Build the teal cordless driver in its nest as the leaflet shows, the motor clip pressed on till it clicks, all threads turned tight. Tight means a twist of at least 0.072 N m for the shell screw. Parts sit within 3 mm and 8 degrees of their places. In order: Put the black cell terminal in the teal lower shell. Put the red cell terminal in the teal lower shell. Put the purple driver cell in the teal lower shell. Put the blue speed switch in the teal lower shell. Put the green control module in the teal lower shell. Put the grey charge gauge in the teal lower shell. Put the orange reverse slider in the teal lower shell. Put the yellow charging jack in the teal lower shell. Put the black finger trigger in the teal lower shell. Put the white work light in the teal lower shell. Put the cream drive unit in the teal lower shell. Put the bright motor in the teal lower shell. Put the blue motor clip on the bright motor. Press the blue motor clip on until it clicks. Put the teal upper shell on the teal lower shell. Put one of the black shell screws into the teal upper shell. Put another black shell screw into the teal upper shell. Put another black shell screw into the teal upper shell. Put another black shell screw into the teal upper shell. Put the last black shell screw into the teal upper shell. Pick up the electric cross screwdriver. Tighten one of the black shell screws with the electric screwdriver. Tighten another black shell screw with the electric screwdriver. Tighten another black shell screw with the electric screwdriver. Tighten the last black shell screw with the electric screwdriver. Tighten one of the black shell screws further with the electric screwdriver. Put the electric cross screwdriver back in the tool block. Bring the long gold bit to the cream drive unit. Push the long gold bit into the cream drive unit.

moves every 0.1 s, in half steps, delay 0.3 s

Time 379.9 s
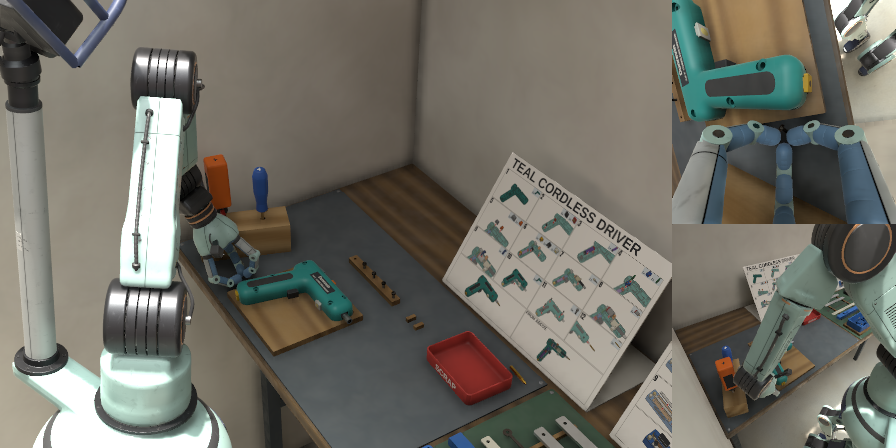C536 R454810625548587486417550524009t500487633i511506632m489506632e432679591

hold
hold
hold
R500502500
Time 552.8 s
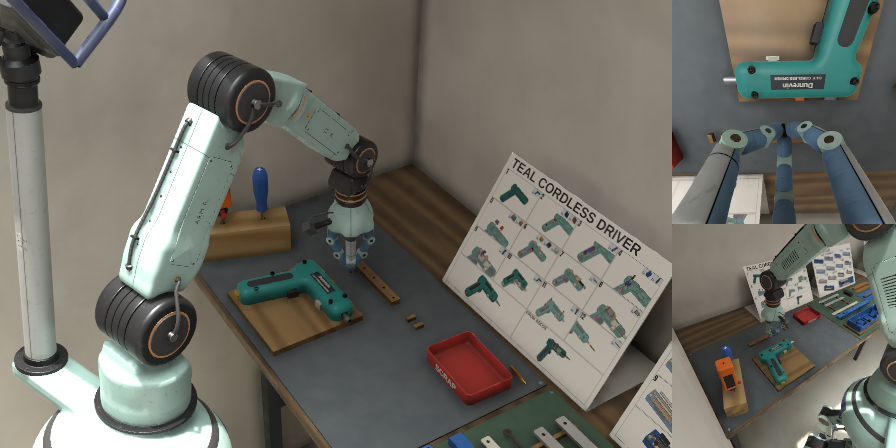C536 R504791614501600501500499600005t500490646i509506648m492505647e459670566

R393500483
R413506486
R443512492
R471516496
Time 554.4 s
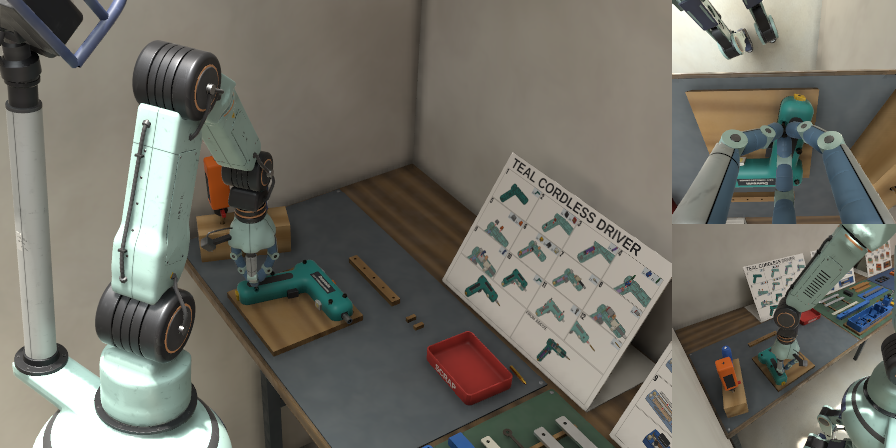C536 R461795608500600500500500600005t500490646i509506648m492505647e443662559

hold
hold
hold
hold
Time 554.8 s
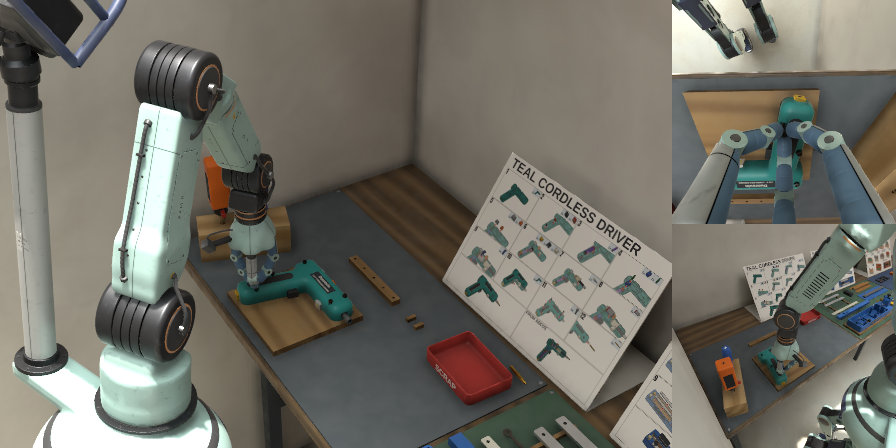C536 R461796608500600500500500600005t500490646i509506648m492505647e443662560

hold
R500502500
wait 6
R500502500
hold
hold
hold
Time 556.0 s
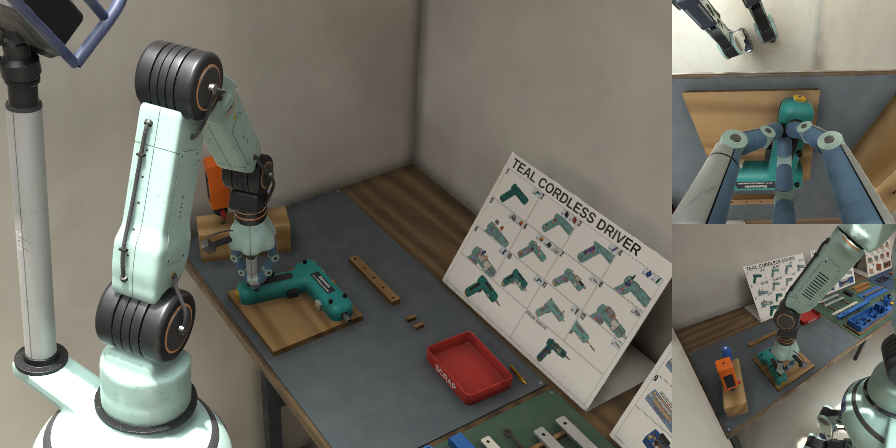C536 R461796608500600500499500600005t500490646i509506648m492505647e444662560

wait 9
R500502500
hold
hold
hold
hold
hold
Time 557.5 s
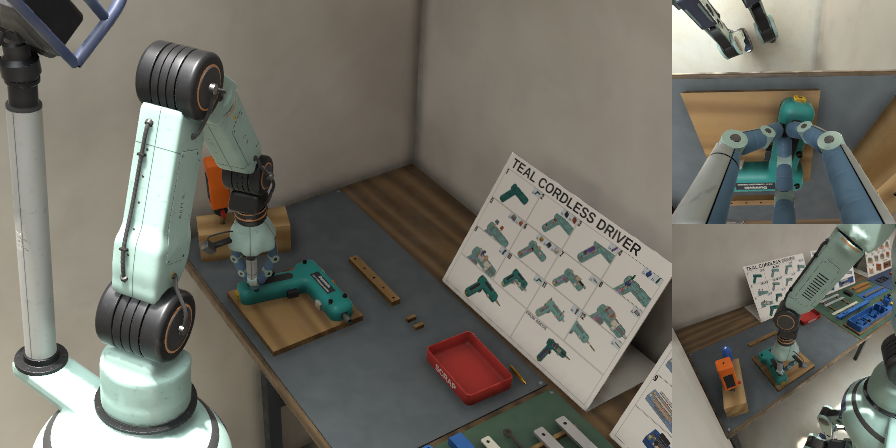C536 R461797608500600500499500600005t500490646i509506648m492505647e444663560

hold
hold
R500502500
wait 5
R500502500498498501500
R500504500
R500504500500500500500
R500502500
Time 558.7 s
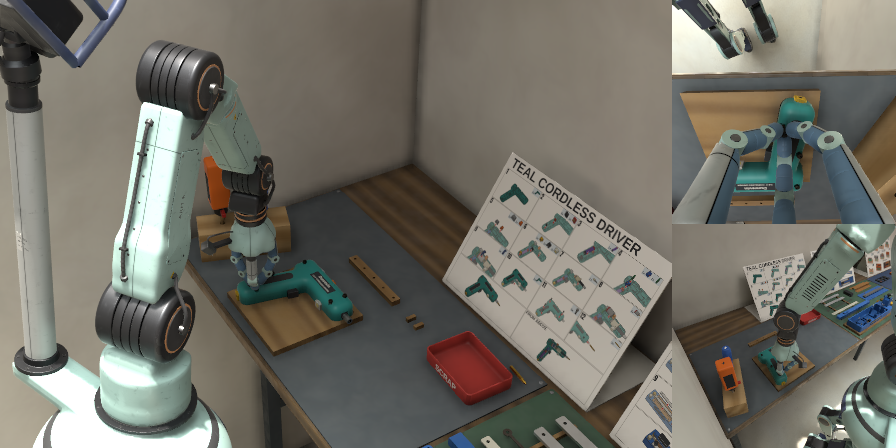C536 R461797608500600500499500600005t500490646i509506648m492505647e444663561

R500502500
hold
hold
hold
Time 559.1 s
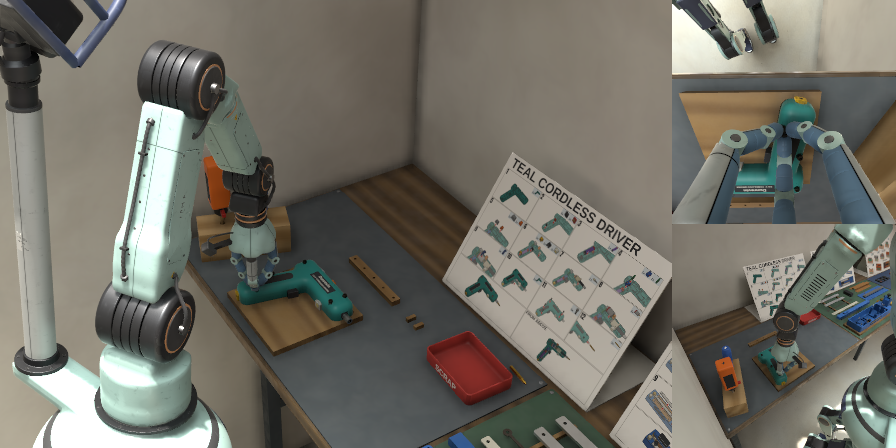C536 R461798608500600500499500600005t500490646i509506648m492505647e444663561

hold
Rt500493500i503502500m496502500
Rt500495499i504503500
Rt500495499m496502500
Rt500498500i503501500m497502500
Rt500500501i501500499m498501500
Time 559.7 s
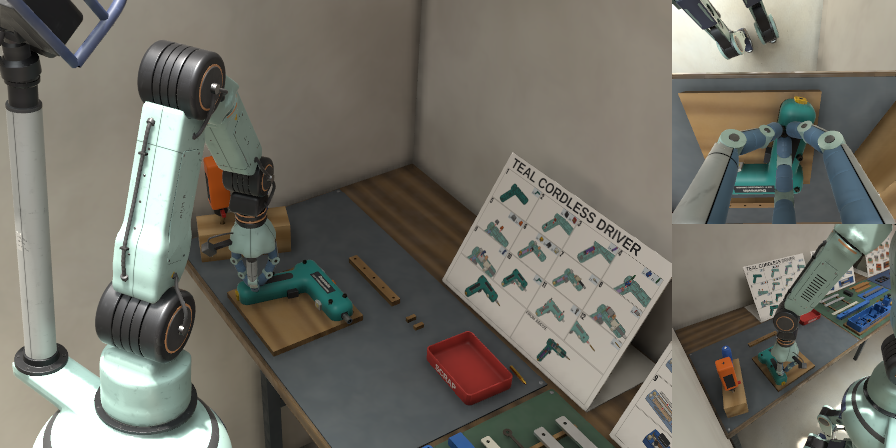C536 R461798608500600500499500600008t500487646i510507648m490506646e444663562

Ri500499499m499500500
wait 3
R500492500
R500484500
R500474500
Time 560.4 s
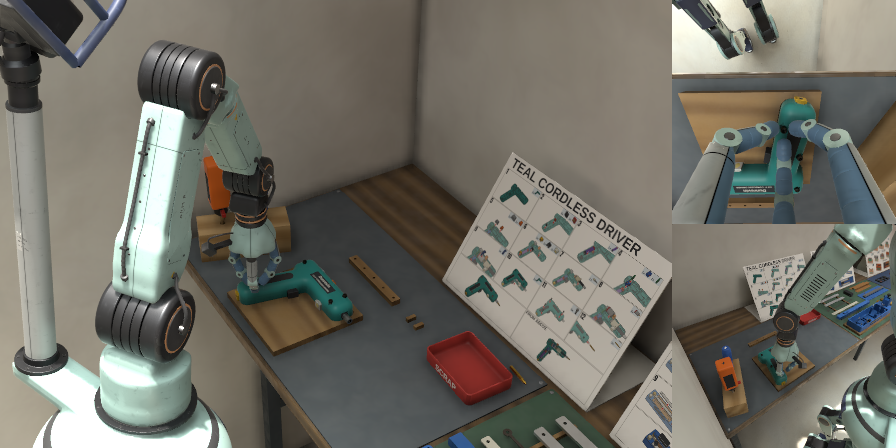C536 R461798608500600500499500600014t500485646i513508647m487508646e444663562

R500468500
R500472500
R499484498
R500492500
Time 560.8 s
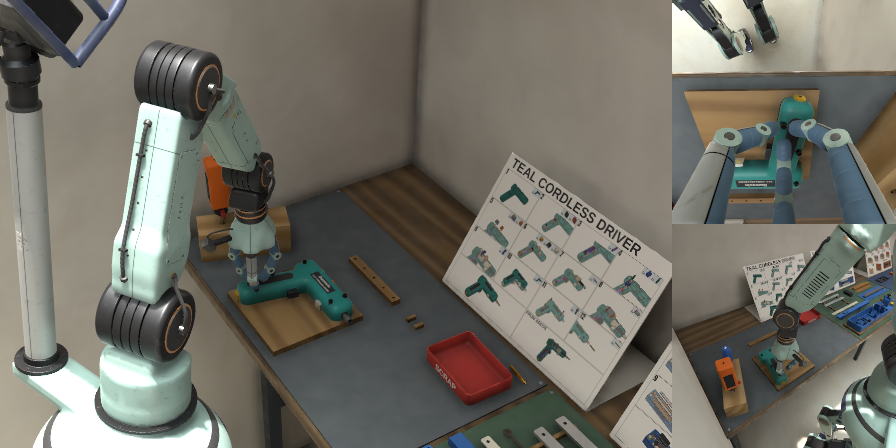C536 R461795608500600500499500600014t500485646i513508647m487508646e443662559

hold
hold
hold
Rt500496502i503502501m497502502
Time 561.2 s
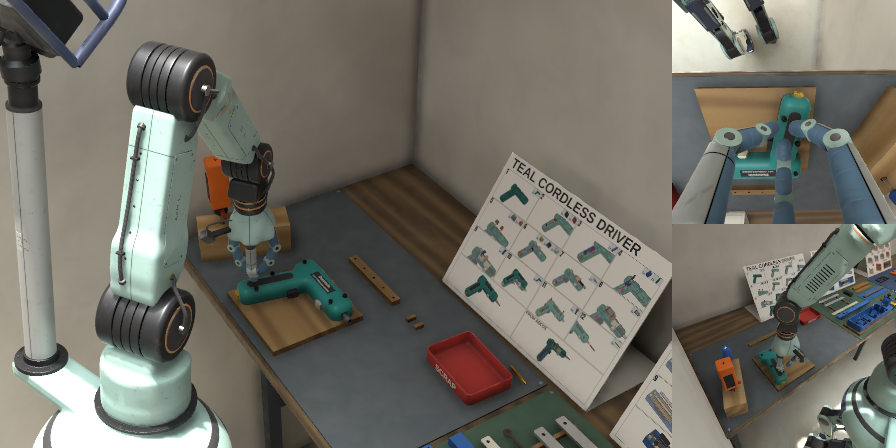C536 R461790608500600500499500600014t500485646i513508647m487508646e442661555

Rt500480506i517510505m483510506
Rt500461506i538522506m463521506
Rt500448501i550528500m451528500
Rt500454495i543525494m457525494
Rt500470494i526515493
Rt500484495
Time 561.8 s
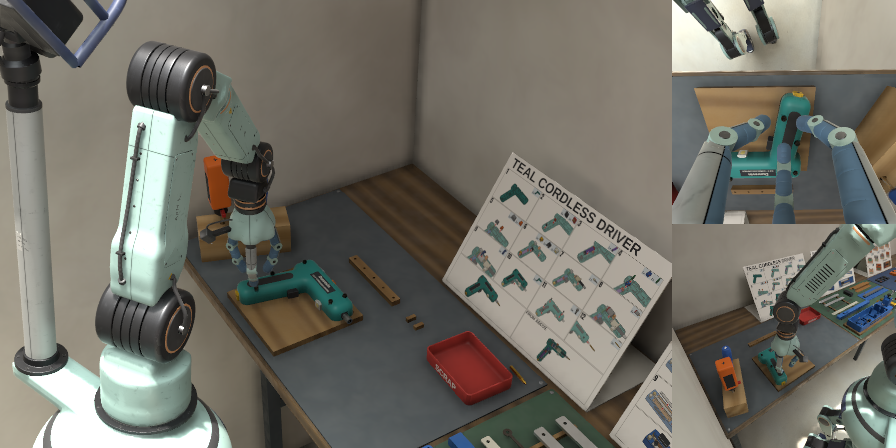C536 R462790608500600500499500600050t500466652i528516652m472516652e442661555

hold
hold
Rt500501500
R500492500t500514500i490494500m510494500
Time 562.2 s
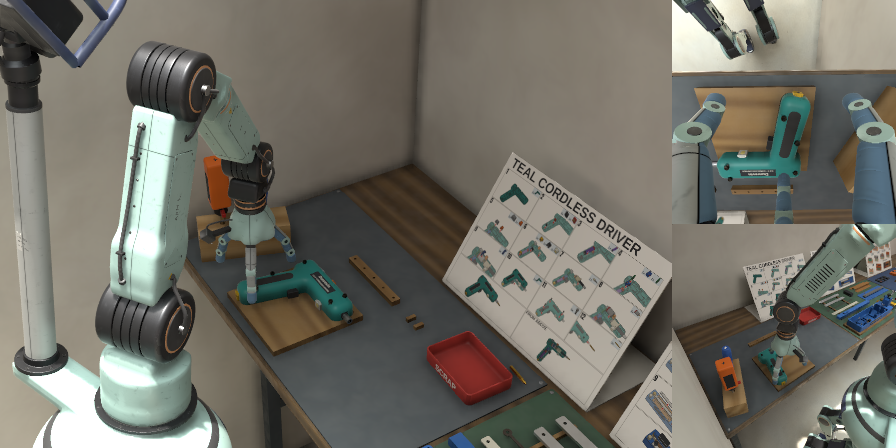C536 R462790608500600500499500600142t500419647i570540647m430540647e442661556

R500476500m511494500
R499450498t500511500i491495500m510494500
R500420500t500507499i492495499m509495499
R498396501t500506500i491495500m510494500
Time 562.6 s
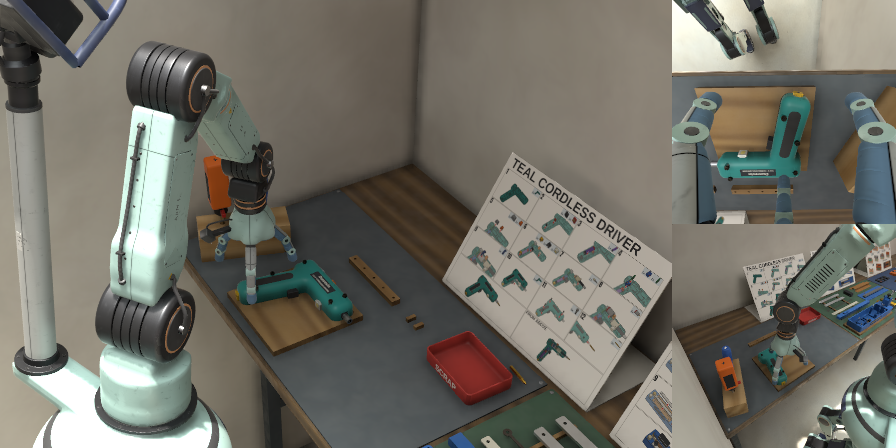C536 R462790608500600500499500600142t500420647i569540647m431540647e441660555

R498384501t500505500i491495500m510494500
R498382505499490503500t500506500i490494500m511494500
R495388515499474503500t500507500i491495500m510494500
R490416525500454500500t500508500i491495500m510494500
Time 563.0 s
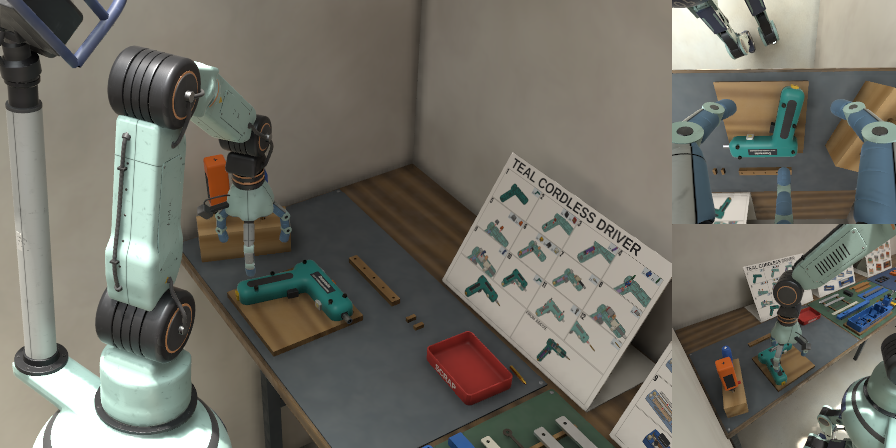C536 R461773608500600500499500600113t500434646i556532647m445532647e437657543

R485456538500434500500t500508500i491495500m504498500
R483486545500424500500t500508500i496498500m504498500
R483498545500422500500t500508500i496498500m503498500
R483500545500420500500t500508500i497498500
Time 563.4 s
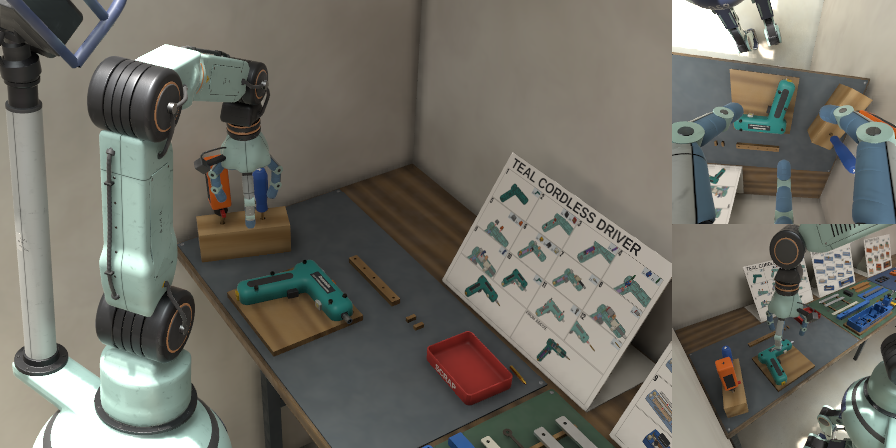C536 R460750611500600500480500598090t500442647i545526647m457525647e433656534

R483500545502420499500t500502500i493496499m506496499
R482500543502422499500t500511498i481489495m518490495
R480500544500422500500t500505499i494497499m506497499
R481502546500420500500t500501500i505503501m495503501
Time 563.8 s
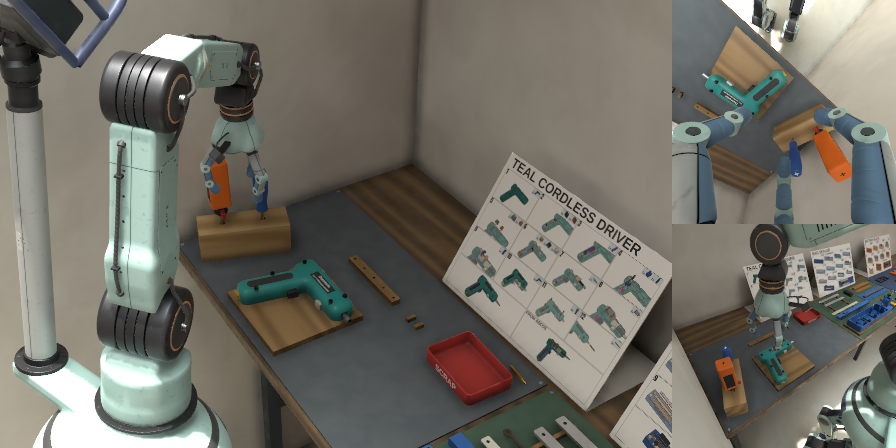C536 R456749621500600499429500570077t500452647i539523647m461522647e436657541

R483502545502420499500t500497501
R482500543502420499500
R482498543502422499500
R483500545502422499500
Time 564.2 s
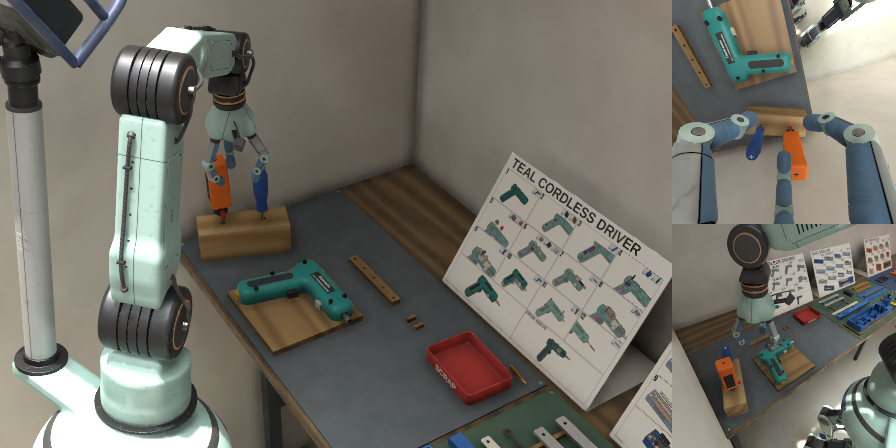C536 R452749630500600499402500518059t500458646i530518646m469518645e437658549

R483500545500422500500
R482500543500422500500
R482500543503422501500
R483504539503428501500
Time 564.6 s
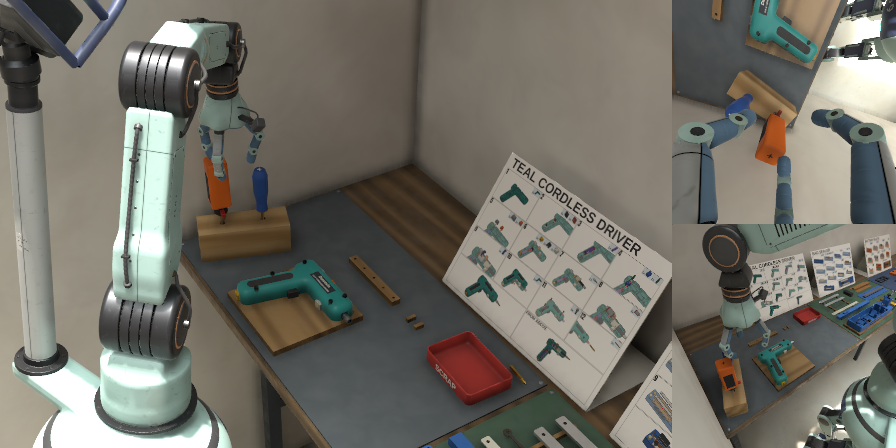C536 R449749640501600500409500459072t500456646i538522647m462522646e438661557

R487510533502440499500
R490516525500456500500
R493520515500472500500
R497518508502486499500
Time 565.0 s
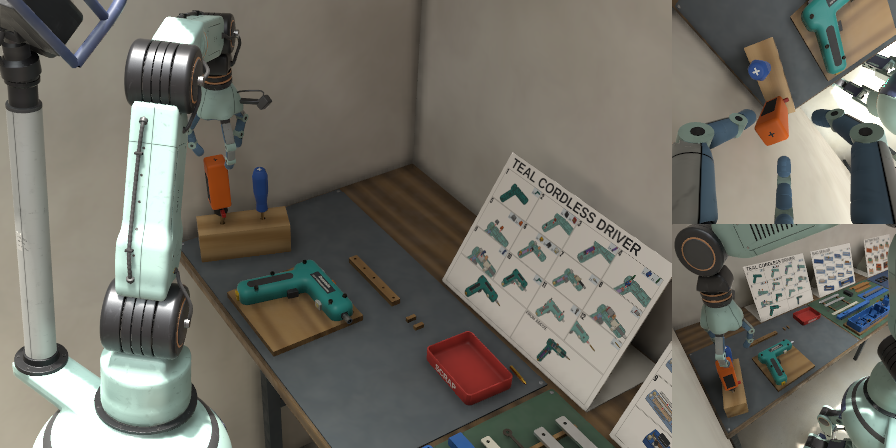C536 R445749649500600500446500416072t500456646i538522647m462522646e437663565

hold
R500502500
hold
hold
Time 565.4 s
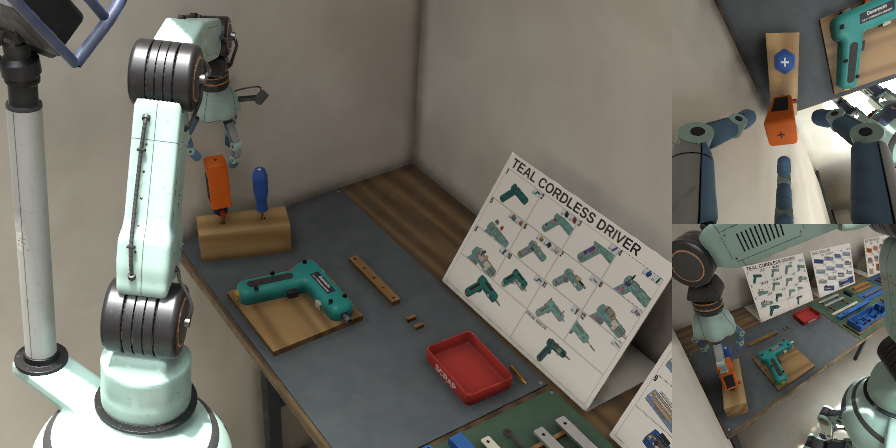C536 R443753653501600500467500406072t500456646i538522647m462522646e437665570

R498508501500496500500
R496520501500492500500
R496536501500488500500
R495548504500486500500
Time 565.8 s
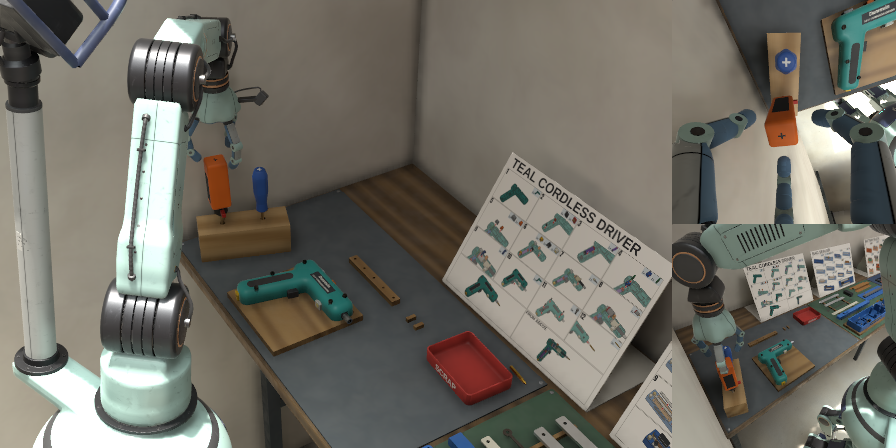C536 R443753653501600500467500405072t500456646i538522647m462522646e437665570

R497560503
R498566501
R500558500
R500546500
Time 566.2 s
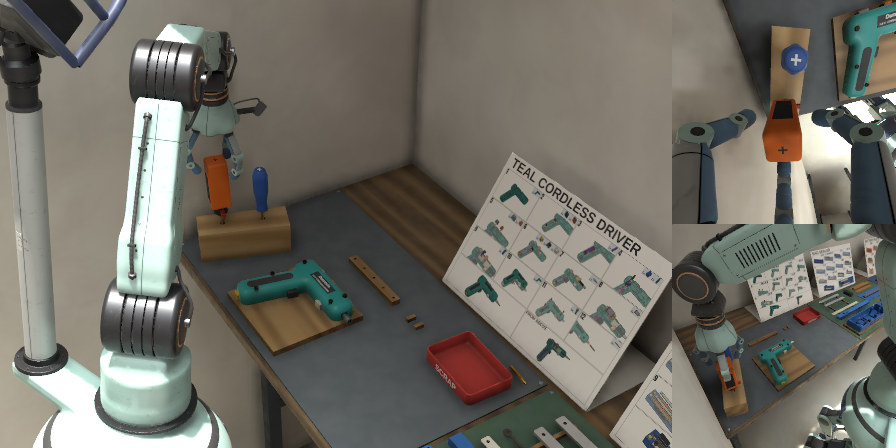C536 R442762654501600500476500403072t500456646i538522647m462522646e437667572

R502534499
R500520500
R500508500
hold
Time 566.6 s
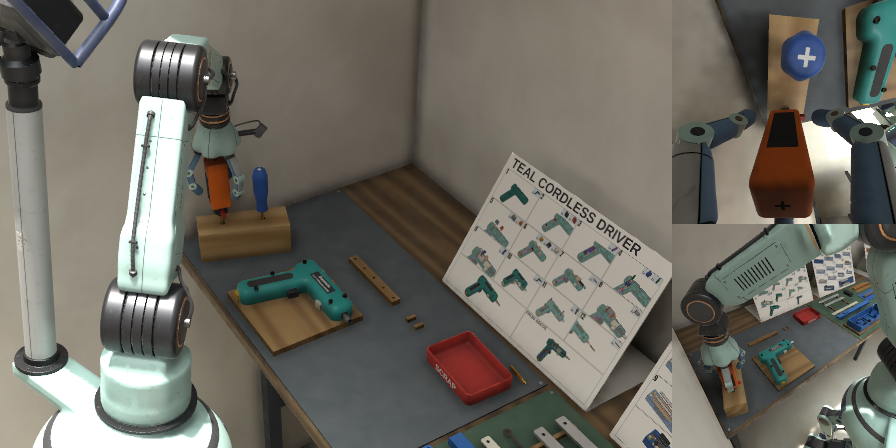C536 R442774654500600500476500403072t500456646i538522647m462522646e438669577

hold
Rt500505500i496497500m504498500
hold
Rt500505500i496497500m504498500
Rt500505500i495497500m504497500
Rt500505500i495498500m504497500
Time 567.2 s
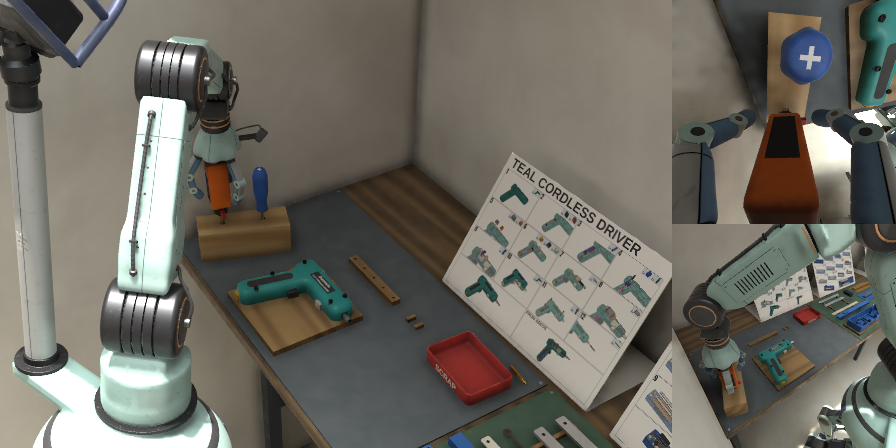C536 R442775654501600500476500403070t500457646i537522647m462522646e438670578

Rt500505500i495497500m504497500
Rt500505500i495497500m504498500
Rt500505500i495497500m504498500
Rt500505500i495497500m504498500
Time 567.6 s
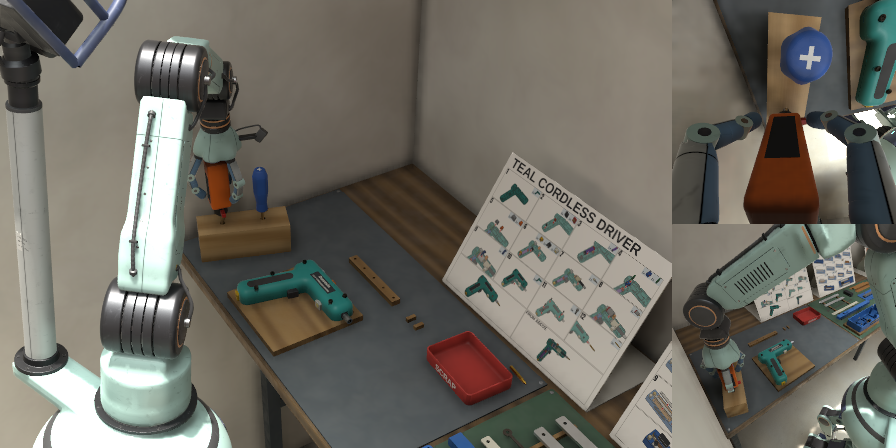C536 R442775654501600500476500403058t500464646i532518647m467519647e438670578

Rt500505500i499500500m504498500
Rt500505498i492496497m507496498
Rt500516494i478487490m521488491
Rt500525488i466480480m533481481
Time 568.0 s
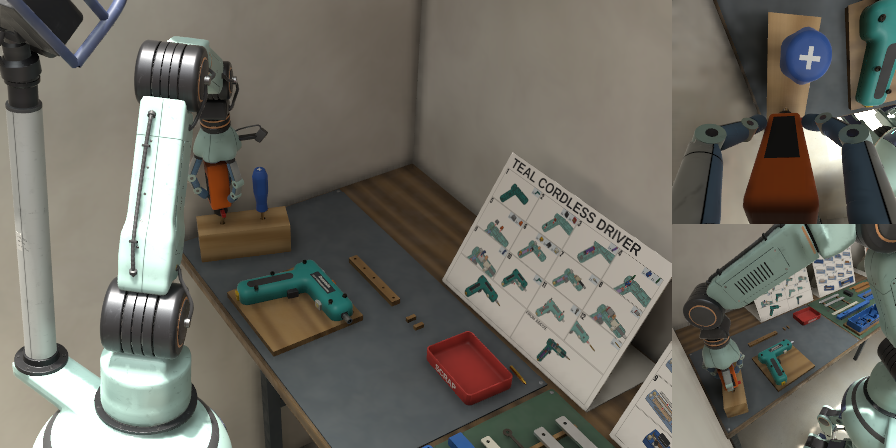C536 R442775654501600500476500403047t500470647i527516647m471517647e438670578

Rt500528486i465479477m535480478
R500500500i466480478m534480479
Rm533480480
Rt500527487m532479480
hold
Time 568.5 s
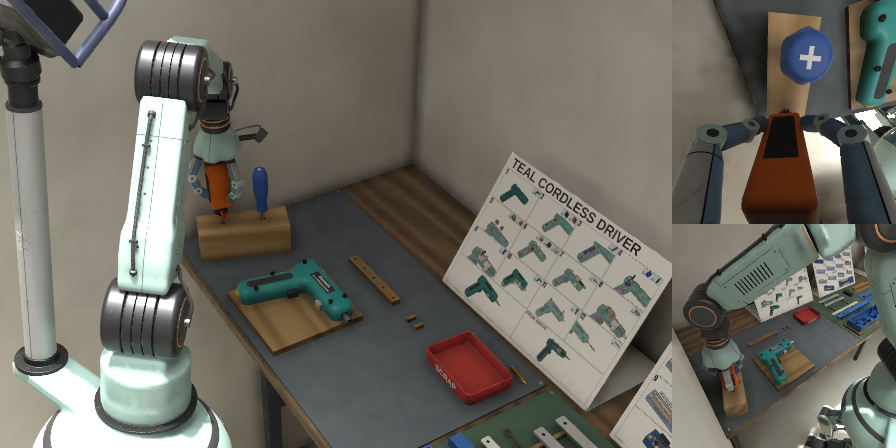C536 R442776654501600500476500403043t500471646i525514646m474516646e438670578

hold
R500488500
R500472500
R500450500
R499430498
R501414497
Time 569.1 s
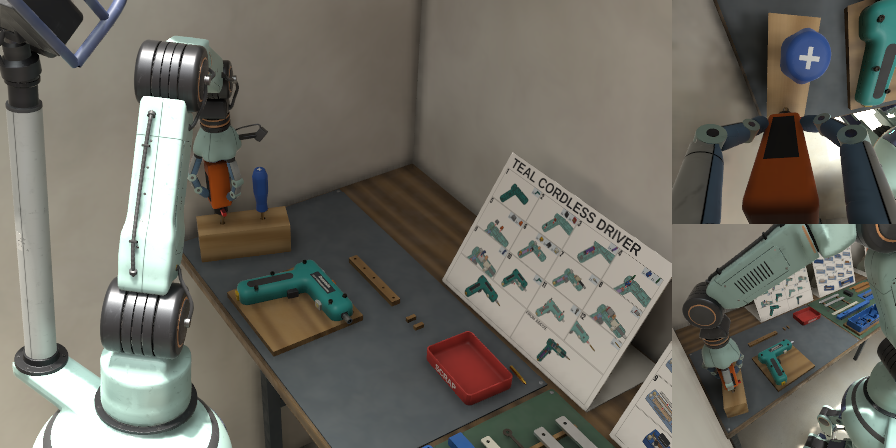C536 R442774654501600500476500403043t500472646i525514646m474516646e438670577

R507410495498506501500
R530424482498524501500
R556446466501542502500
R573470455501552502500
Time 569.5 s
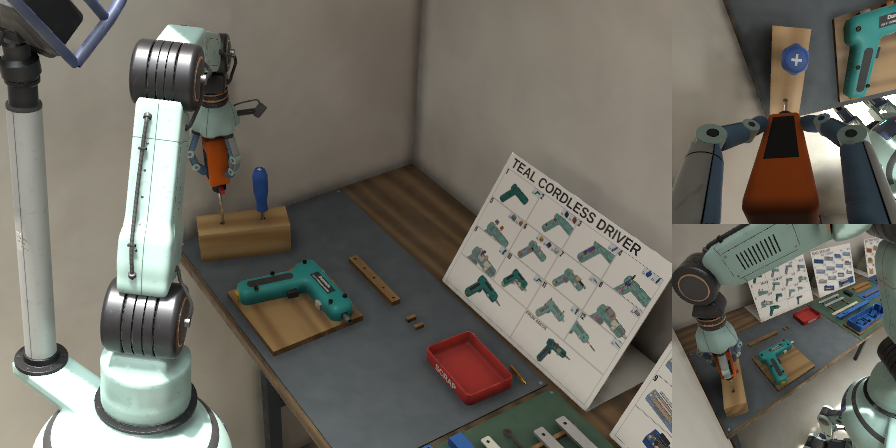C536 R443759654501600500475500403043t500472646i525514646m474516646e437667572

R580488450498560501500m532478480
R580498452497562499500
R582500452499564498500
R581500450500562500500
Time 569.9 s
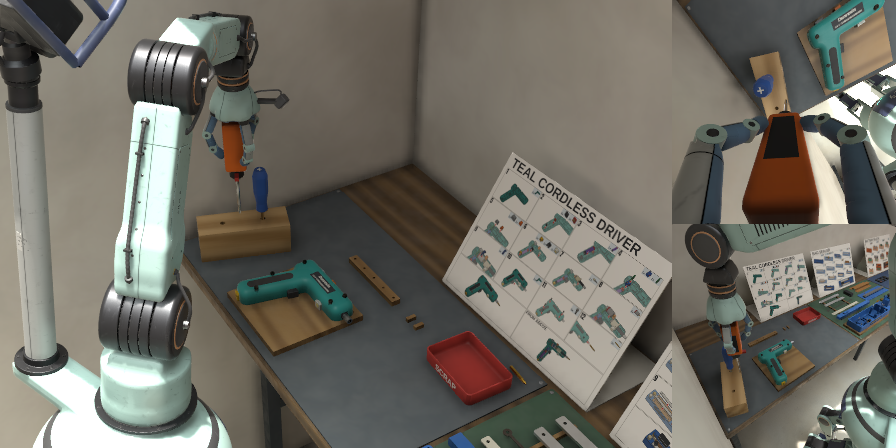C536 R455749646500600500445500416043t500472646i525514646m474516646e439663564

R581502450500562500500
R575516454497558499500
R565530462497550499500
R544544475500532500500
